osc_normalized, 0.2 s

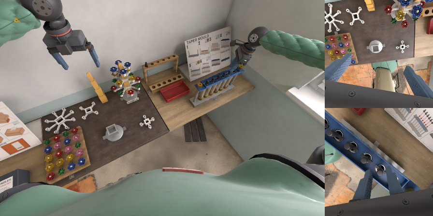R 738 -511 239, 6 20 -98, 96 -28 0, 28. L 588 250 471, 0 0 -100, 0 -100 0, 110. Base. Camera 132 -10 841, 52 -6 -85, -12 -99 0

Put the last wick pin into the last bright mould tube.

[0.053, 0.179, 0.137, -0.006, 0.001, -0.158, 0.48, -0.002, -0.001, 0.001, 0.000, 0.000, 0.000, -1.00, 0.000, 0.000, 0.000]
